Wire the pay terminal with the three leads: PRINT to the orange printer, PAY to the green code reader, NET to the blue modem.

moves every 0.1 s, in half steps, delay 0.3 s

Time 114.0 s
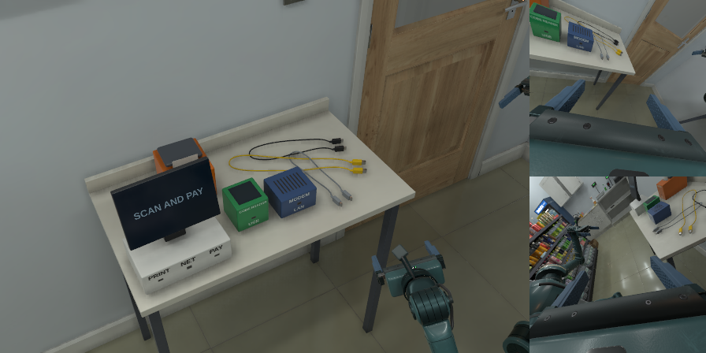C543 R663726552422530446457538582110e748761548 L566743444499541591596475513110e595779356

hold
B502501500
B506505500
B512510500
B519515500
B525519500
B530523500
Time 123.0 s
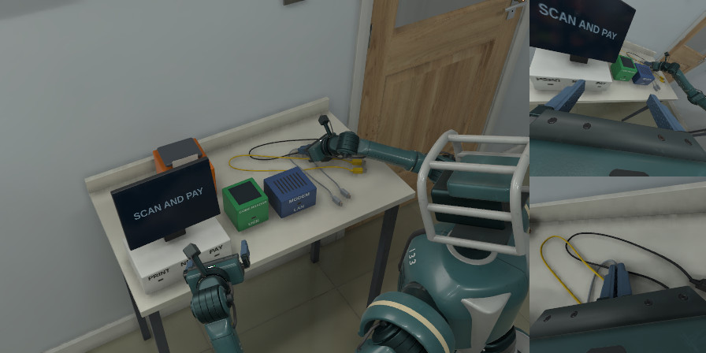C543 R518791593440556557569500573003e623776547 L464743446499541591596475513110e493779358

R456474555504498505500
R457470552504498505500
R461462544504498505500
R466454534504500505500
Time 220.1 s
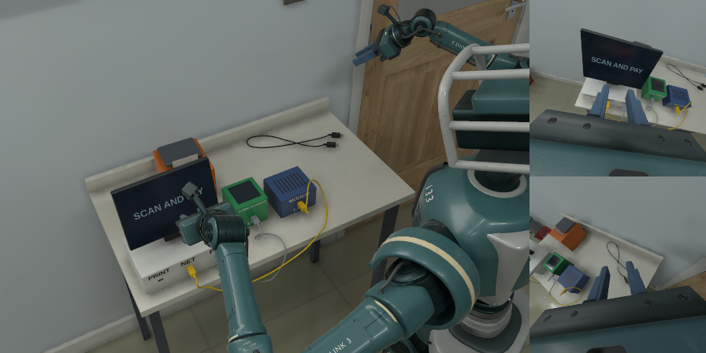C543 R557711598428565525533500595030e659696548 L450718453459556571587500550030e494703343

R500484500e502472499 L500484500e502476499
L500494500e501486497
Le500498500
hold
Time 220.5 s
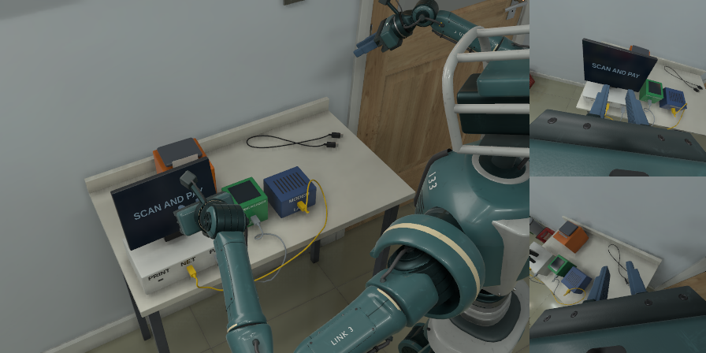C543 R557705598428565525533500594030e659689548 L450712453459556571587500550030e494696342

hold
hold
hold
B504503496
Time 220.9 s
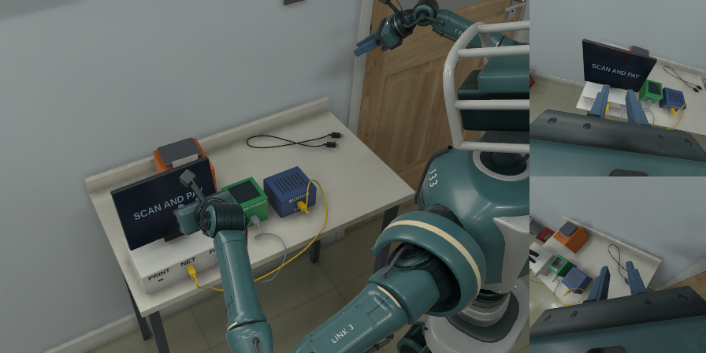C543 R557705598428565525533500595030e659689548 L450712452459556572587500550030e494696342

B509508490
B516514483
B522518477
B528523471
B533526466
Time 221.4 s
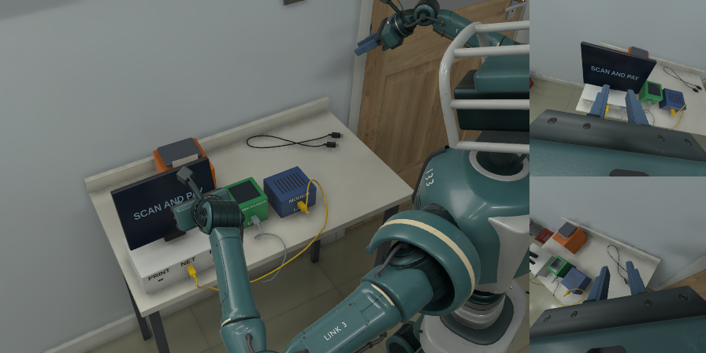C543 R557705599429565527535500594030e658689546 L447712457460556573588500548030e487696345

B537530462
B540532459
B543534456
B544534455
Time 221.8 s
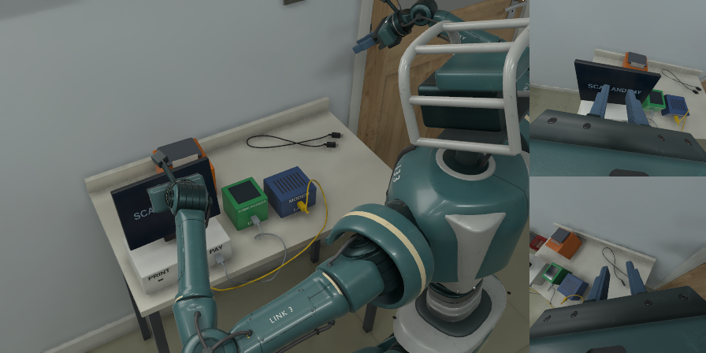C543 R557705603432565534544500590030e652689540 L433712472468556576592500539030e462696357

B544534455
B543534455
B542533457
B539531460
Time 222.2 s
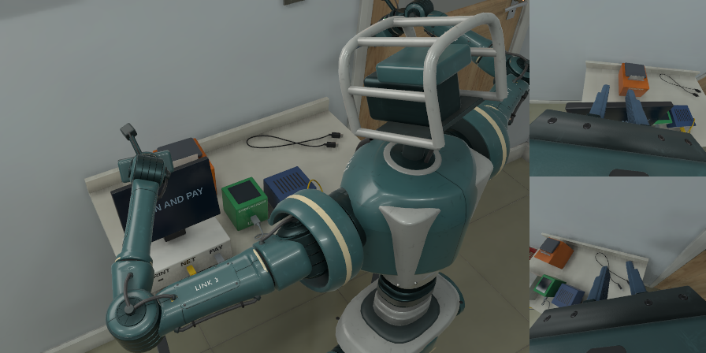C543 R557705608437565543556500583030e643689534 L416712496478556580597500526030e430696378

B535528464
B531524468
B525520473
B520516479
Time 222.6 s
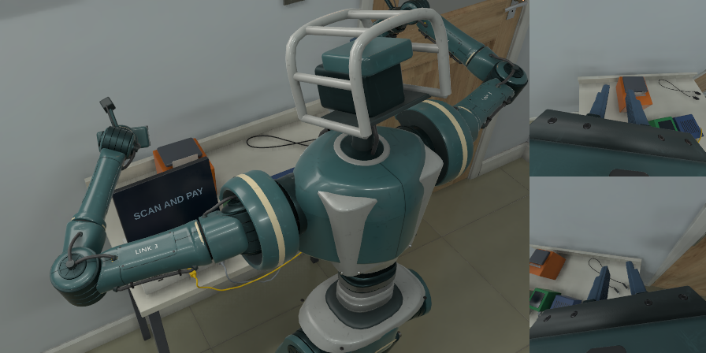C543 R558705613443565550566500575030e635689529 L405713519488556582599500514030e404696400

B513511486
B507506492
hold
hold
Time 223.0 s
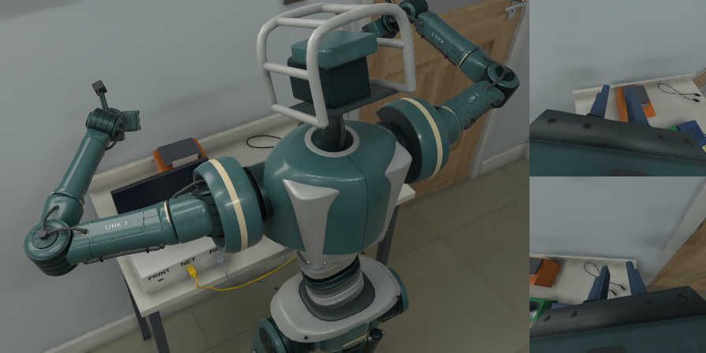C543 R559705616446565554571500571030e630689526 L400713532494556582600500507030e391696413

hold
hold
hold
R500504500499498498500 L505500502501504504500
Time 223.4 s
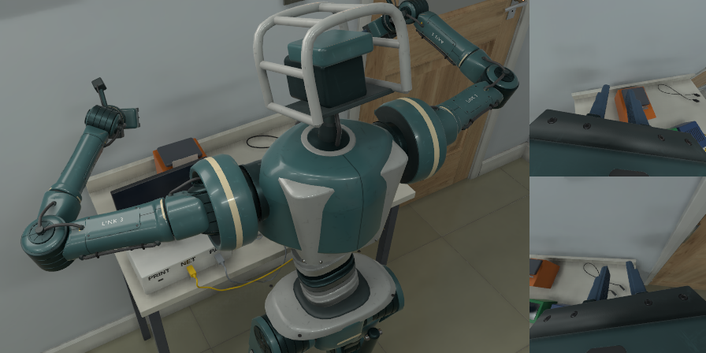C543 R559705616446565554571500571030e630689526 L400712532494556582600500507030e391696414

R501510497500494496500 L511500507506506511500
R500520496500488494500 L519500512509512518500
R500526494501484491500 L527500516511516524504
R500530494501482491500 L532502518512520527500
R502532493500482489500 L534502517515520529500
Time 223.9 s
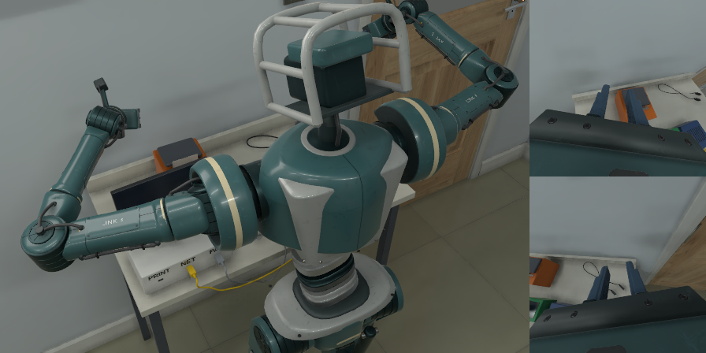C543 R559706615446566552569498573030e630689526 L401712533494554584600505504030e391697414

R501532491500482489500 L534500517515520529497
R501530491501482491500 L532500518515520529500
R502530493500482489500 L535500519515520529500
R502532493500482489500 L535500519515520529500
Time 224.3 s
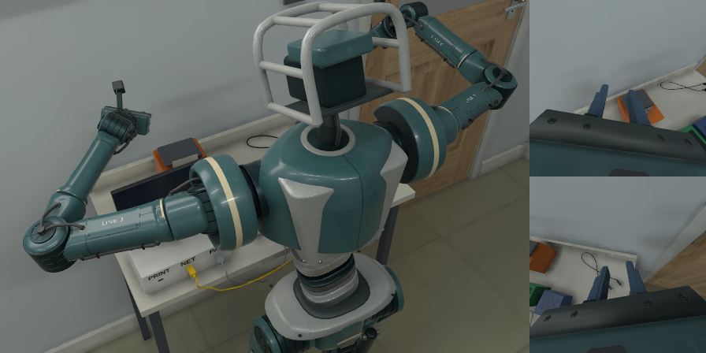C543 R559713614445570545558494581030e629690527 L408713537497544590596526491034e391699416

R500532494500482489500 L534500517513520529500
R502532493498482490500 L533500515512520527500
R501534491499484492500 L536502517514520527500
R500542489500484494500 L534504517512522527500
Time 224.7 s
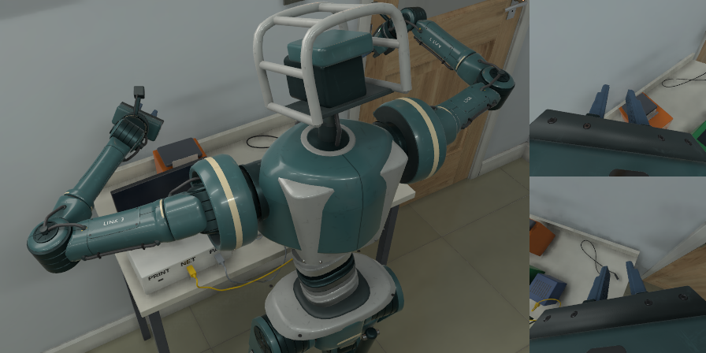C543 R560719612444574538546489588030e628691528 L416712541502534594586547481031e391702418

R498554488499486498500 L537504514510524528500
R495564487497488503500 L539504513508524527500
R494572485496490506500 L541506513508526527500
R494576485496490506500 L540508511506526528500
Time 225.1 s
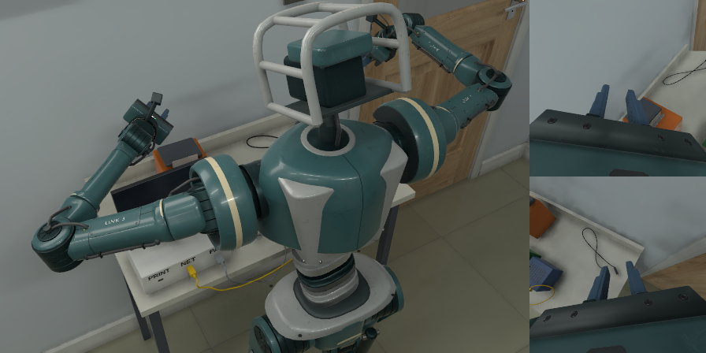C543 R560728610444577530534487593030e628693528 L423713544511526596570566474031e391705422

R494576483496490508500 L538508511505526526500
R494576483496490508500 L540508511505526526500e495474525
R496576482494490507500 L540508511506526528500
R496576482494490507500 L540508511506526528500
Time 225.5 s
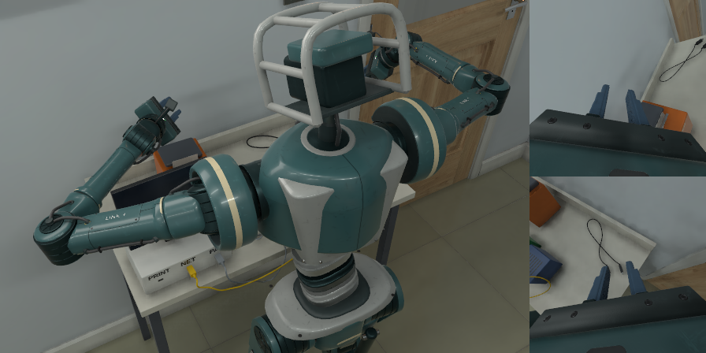C543 R558744607439576523527492596030e628697527 L432715547524525594549580466031e391703426

R494576483496490508500 L540508511506526528500
R494574485496490508500 L538508510505526526500
R493574486496490506500 L535508508505522524500
R488572490498492505500 L528506507503518520500
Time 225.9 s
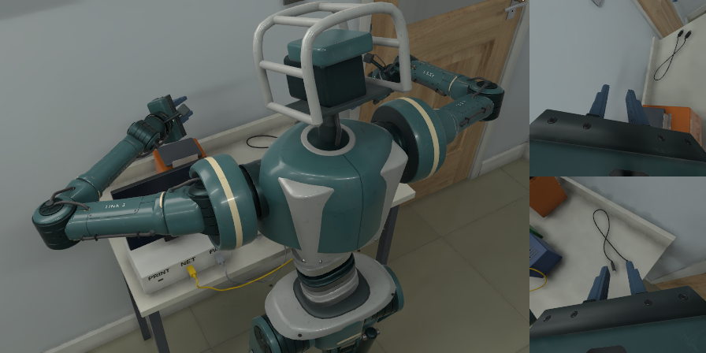C543 R557760603433573516519496598030e625703528 L441716549537527589525589463031e390697432

R483568494499496503500 L518506504502512512500
R480562499498498501500 L509502501502506506500
R483546500e475520513
R488528502
